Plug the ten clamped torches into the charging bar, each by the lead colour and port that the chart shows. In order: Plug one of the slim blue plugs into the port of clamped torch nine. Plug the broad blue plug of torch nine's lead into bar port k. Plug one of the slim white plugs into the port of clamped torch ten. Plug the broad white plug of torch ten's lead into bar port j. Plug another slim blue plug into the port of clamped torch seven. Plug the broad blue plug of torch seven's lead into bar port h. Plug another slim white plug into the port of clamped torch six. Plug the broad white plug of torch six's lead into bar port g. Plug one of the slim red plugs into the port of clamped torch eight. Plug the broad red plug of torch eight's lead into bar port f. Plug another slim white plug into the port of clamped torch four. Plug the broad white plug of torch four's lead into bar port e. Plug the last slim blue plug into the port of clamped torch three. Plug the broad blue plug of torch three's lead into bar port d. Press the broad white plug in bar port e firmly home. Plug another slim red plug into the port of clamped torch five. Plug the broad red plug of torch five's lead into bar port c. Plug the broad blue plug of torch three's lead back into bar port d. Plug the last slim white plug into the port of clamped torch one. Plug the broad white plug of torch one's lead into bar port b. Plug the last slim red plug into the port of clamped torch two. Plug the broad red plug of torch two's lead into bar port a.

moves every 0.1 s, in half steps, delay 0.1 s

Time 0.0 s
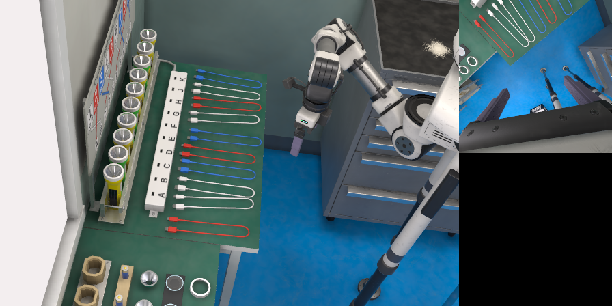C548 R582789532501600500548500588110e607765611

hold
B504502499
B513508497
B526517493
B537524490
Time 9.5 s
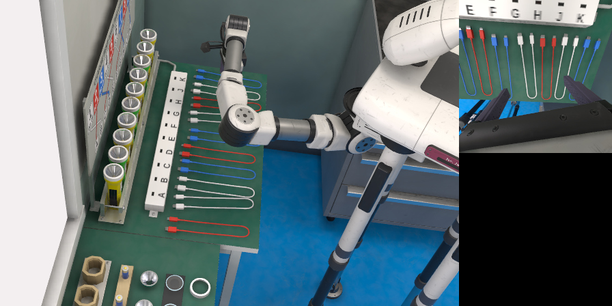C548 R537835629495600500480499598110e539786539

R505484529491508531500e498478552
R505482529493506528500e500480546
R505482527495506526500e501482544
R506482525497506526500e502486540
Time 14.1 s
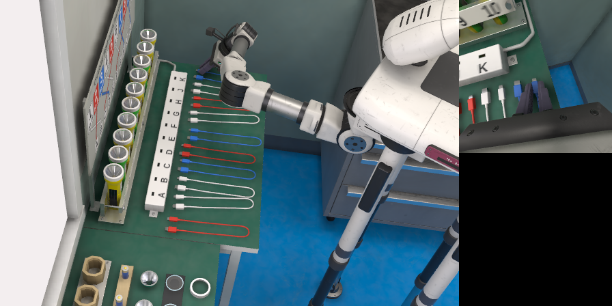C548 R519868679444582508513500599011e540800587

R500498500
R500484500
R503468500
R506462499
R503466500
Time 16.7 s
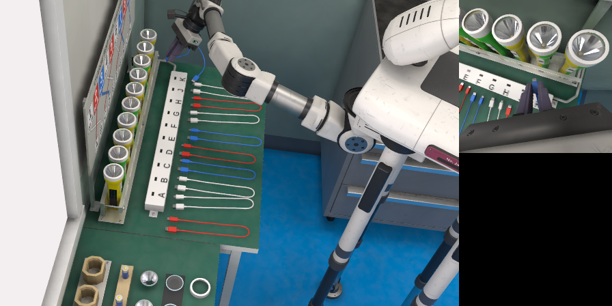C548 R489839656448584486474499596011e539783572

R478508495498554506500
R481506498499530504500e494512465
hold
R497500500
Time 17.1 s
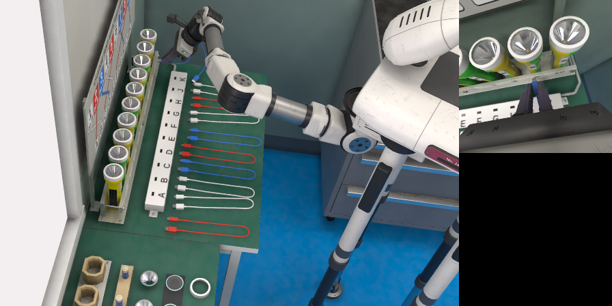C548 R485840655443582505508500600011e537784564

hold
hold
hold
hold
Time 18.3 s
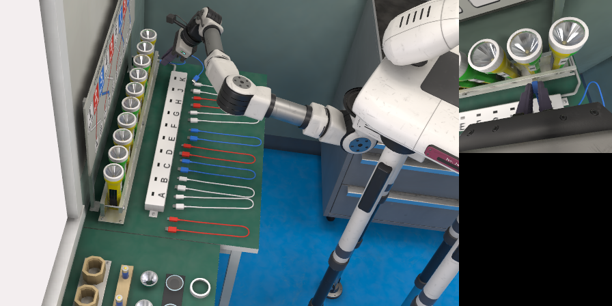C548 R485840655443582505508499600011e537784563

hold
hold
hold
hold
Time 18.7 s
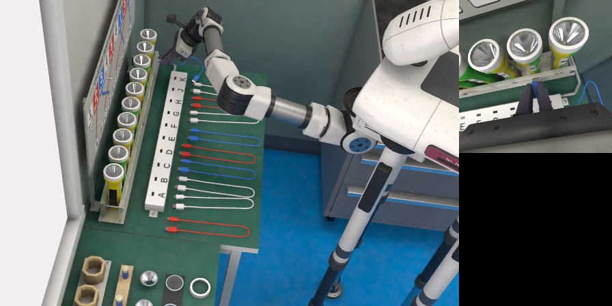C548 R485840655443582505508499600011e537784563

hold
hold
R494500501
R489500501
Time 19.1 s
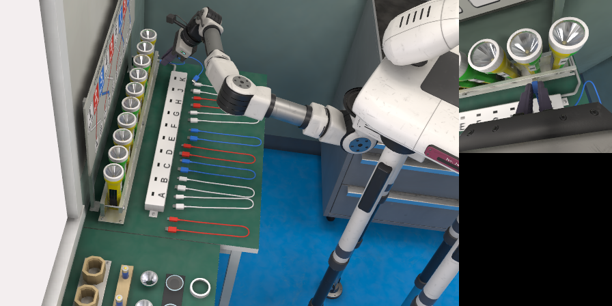C548 R485840655443582505508499600011e537784563

R487500500
R487500500500502500500
R488500503
R488502503
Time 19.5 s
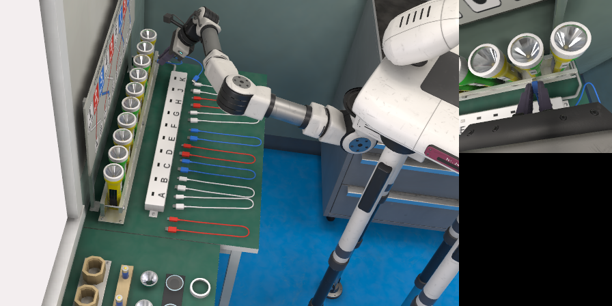C548 R483840655443582505509500600011e537785564

R487502500
R487500500
R488500499
R488502499
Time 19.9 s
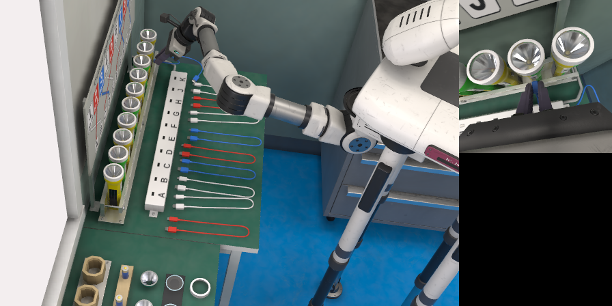C548 R480840656443582505509500600011e537785565

R487502497
R484502498
R481502498
R481502498
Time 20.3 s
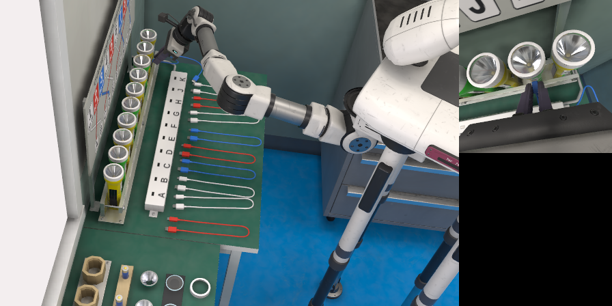C548 R479840656444583506509500600011e537786566

R482502496
R490502497
R496500499
R504500501
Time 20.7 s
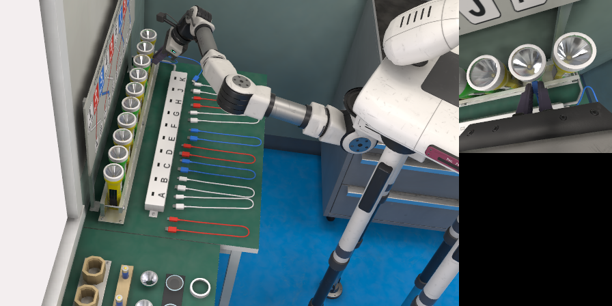C548 R478840656444583506509499600011e537786566

R504500501
hold
hold
R503500500500500500513
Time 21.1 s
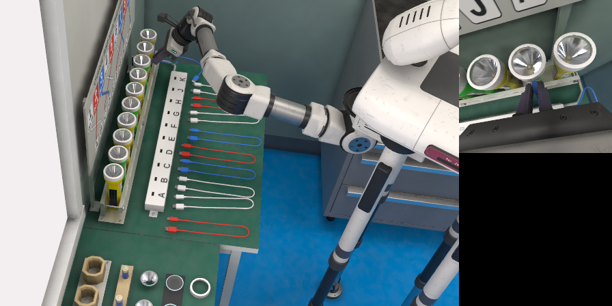C548 R478840656443582505509499600011e537786565

hold
R504500501498500499500
hold
R506490499
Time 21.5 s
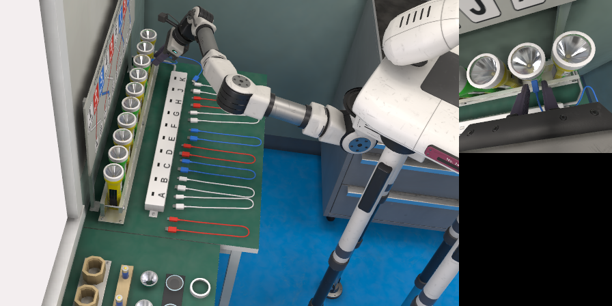C548 R479840656443582505509500600024e537785566

R517472498
R538466504500488497508
R559476519501468493500
R572496534499448492500
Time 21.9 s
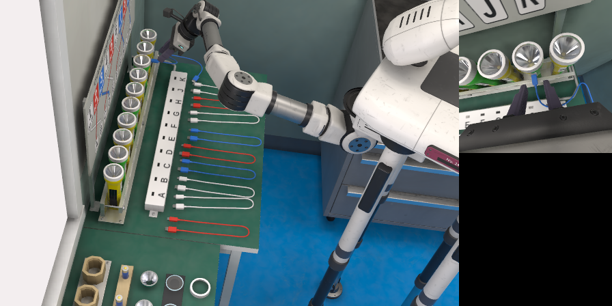C548 R484835656444583501502500600032e538782566

R578518543496434492500
R578530549495426496500
R580532550493424502500
R580536548489424507500e566520639
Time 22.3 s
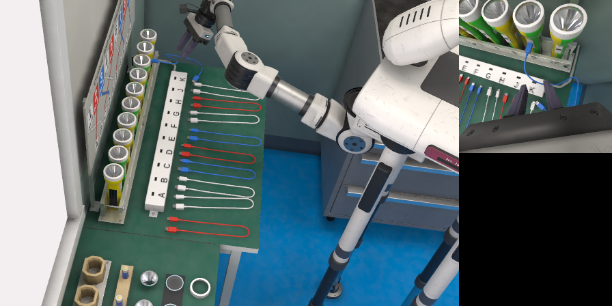C548 R503840667456584469447503585032e546786596

R577544545487428513500e585516641
R558554536489440517500e579538616
R532574520492456514500e561568581
R512576504493472509500e544568555
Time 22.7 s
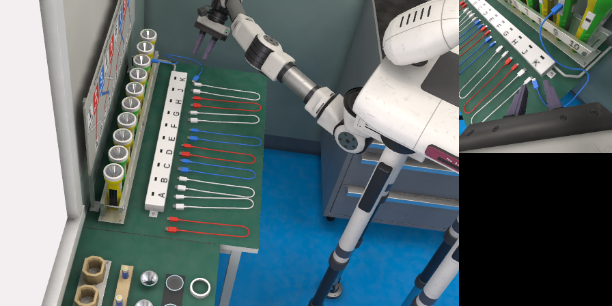C548 R516852674468576444415502552032e562794621

R504560501495484506500
R502534501499494504500
R500516500500498503500
hold
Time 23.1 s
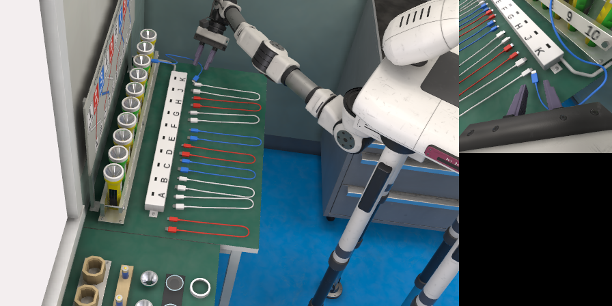C548 R517861674469574440411500545032e566802626

hold
hold
R494508488
R489518476498500499500
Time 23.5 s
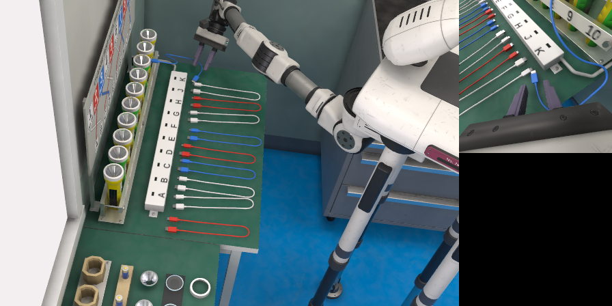C548 R517861674469574440411499545032e566802626

R487522474
R490520480
R494518485
R494518488
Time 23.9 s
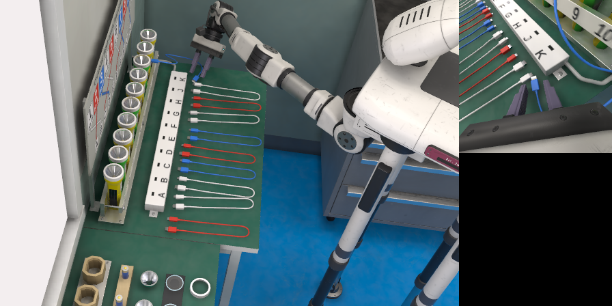C548 R514866669470574440411500545032e561802621

R498512493
hold
hold
R500500500500500500468
hold
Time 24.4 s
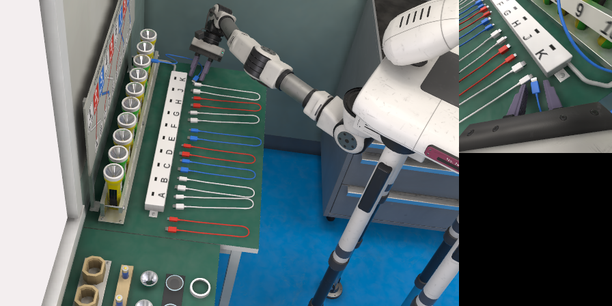C548 R514868668470574440411500545032e560802620

hold
hold
hold
hold
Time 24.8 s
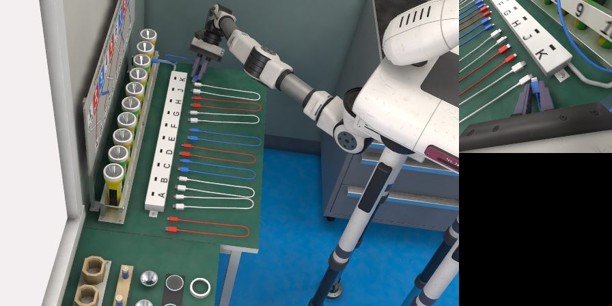C548 R514868668470574440411500545015e560803620

R500496500
R500482503
R502468504
R502464504
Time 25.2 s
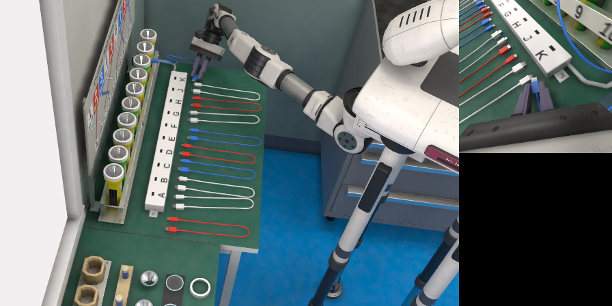C548 R514865668470574440411500545015e560801620

R500468503
R500480503
hold
hold
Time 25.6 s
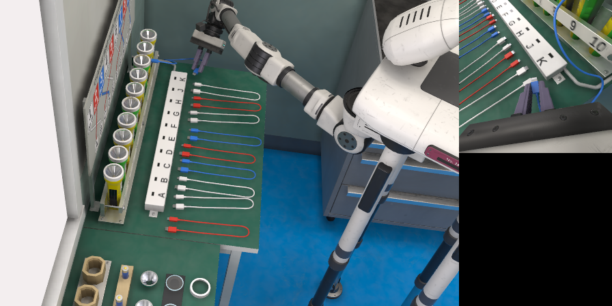C548 R514860669470574440411500545015e560798620

hold
R500478497507494511500
R500452497517484521500
R498432496531472535500
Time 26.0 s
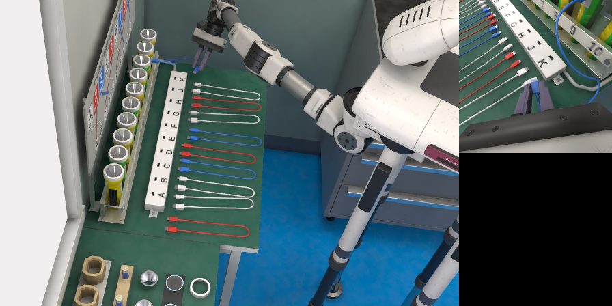C548 R514855669467575442409490540015e557793617

R498428493544462545500
R497444488556454552500
R498468483563446555500
R498486480569442552500
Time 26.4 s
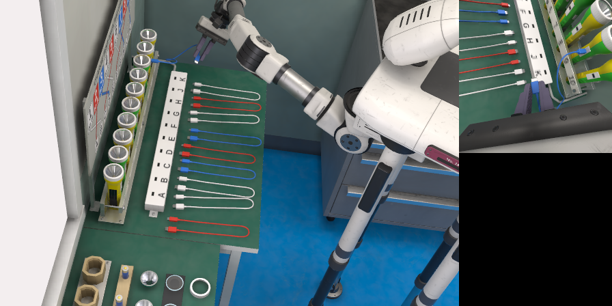C548 R513843667456579458412453504015e551781605

R496492482573442550500e471474421
R495496481577444545500e474482423
R489500481579446539500
R468506482579448532500
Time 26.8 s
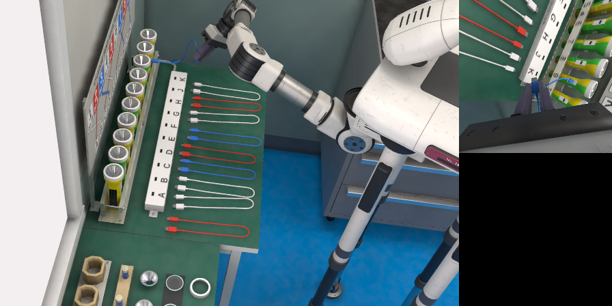C548 R513842663440578481444443440015e545774587

R447516484577450528500
R436528488570458522500
R437538493560466517500
R454542497547476512500
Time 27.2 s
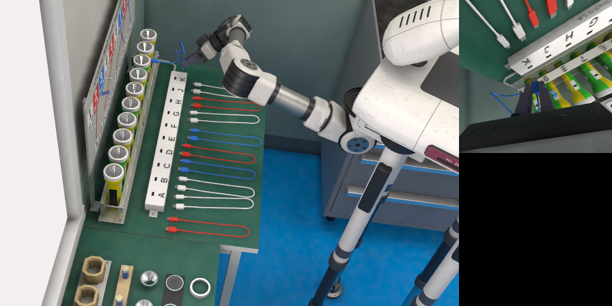C548 R501846660429571500480480404015e540777573

R474540500532484508500
R492524501516492502500
R497508500504498501500
hold
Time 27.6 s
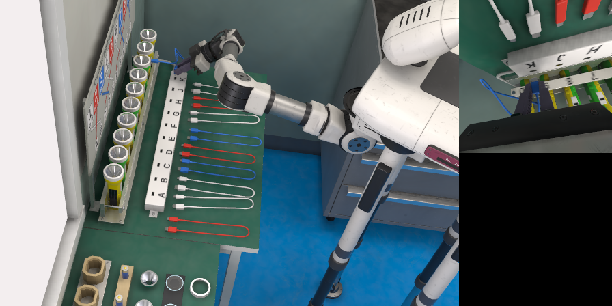C548 R496853660426567507490500400015e538785569

hold
hold
hold
hold
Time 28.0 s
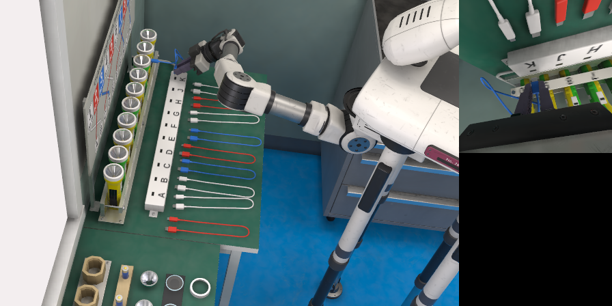C548 R496853660426567507490500400015e538785569

R501506498
R501510498
R503512500
R503512500501498498500
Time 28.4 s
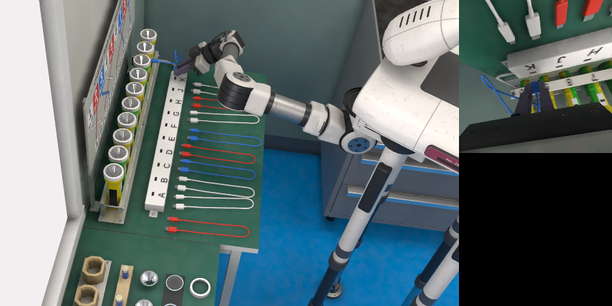C548 R497854660426567507490500400015e537786569

R501514498
R500514500
R500514500
R500514500
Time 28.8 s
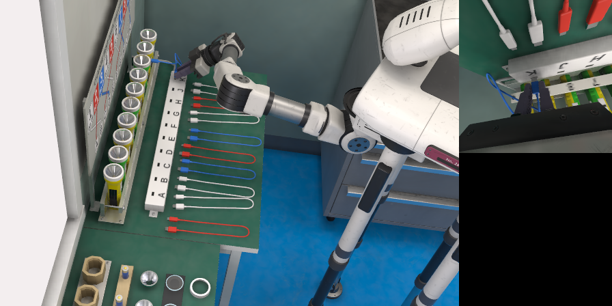C548 R497857660426567507491500400015e537788570

R498516499
R498518499
R498520499
R498522499
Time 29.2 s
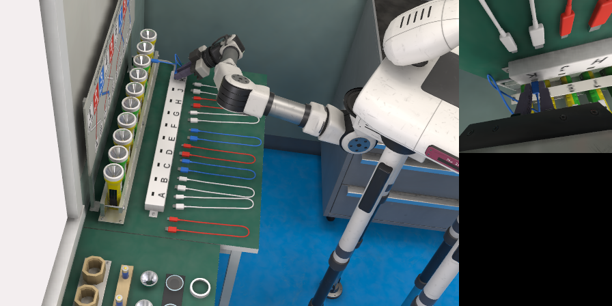C548 R497858660426566507491501400015e537789570

R498522499
hold
R500504500
R500496500
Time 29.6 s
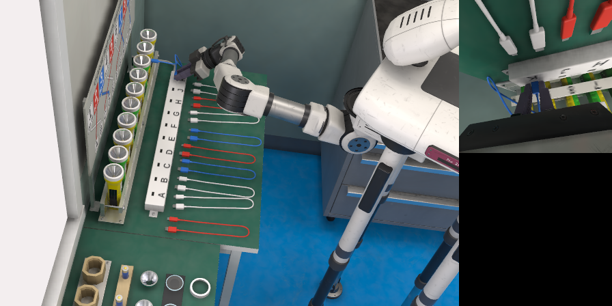C548 R497859659426567507491501400015e537789570

R500494500
hold
hold
R500494500500500503513
hold
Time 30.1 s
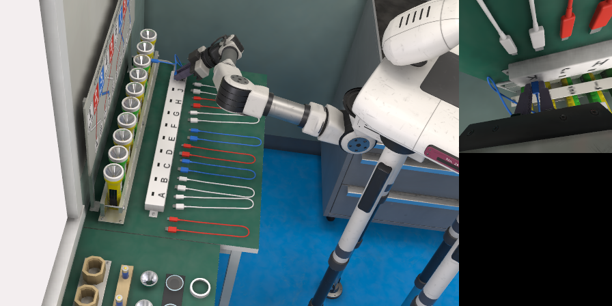C548 R497859660427568507491500400015e537789570

hold
hold
hold
hold
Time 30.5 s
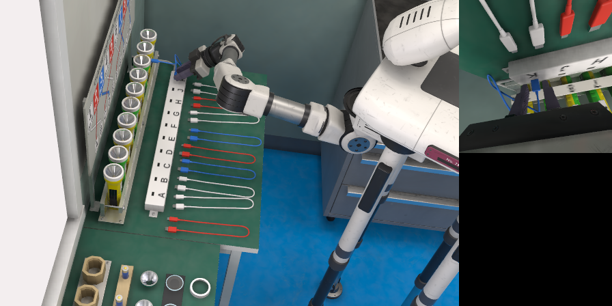C548 R497858660426567507491501400028e537789570

R511494499
R530478498
R541456497487512500500
R542436498466532498500
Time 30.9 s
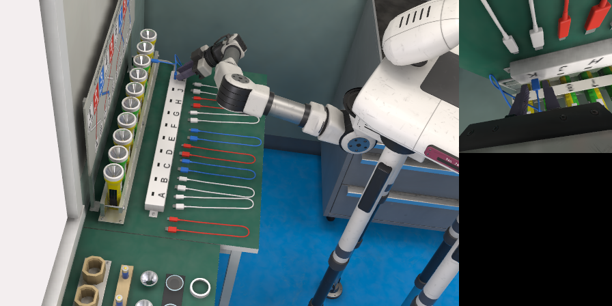C548 R501855659426567507490499401028e538785569

R537438501444550499500e516438500
R530456504430564498500e510464500
R525476504426572497500e502492497
R520492503424576499500e503492500
